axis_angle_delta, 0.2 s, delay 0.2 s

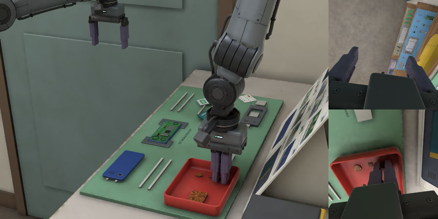R -14 -492 30, 0 0 -100, -1 -100 0, 9. L 463 17 126, 0 0 -100, 0 -100 0, 94. Base. Camera -965 -754 661, 83 34 -43, 37 -93 -2

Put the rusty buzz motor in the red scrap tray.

right position: 0.0 0.0 -0.3; gripper: 1.7
left position: 0.0 0.0 0.0
base: 0.0 0.0 0.0
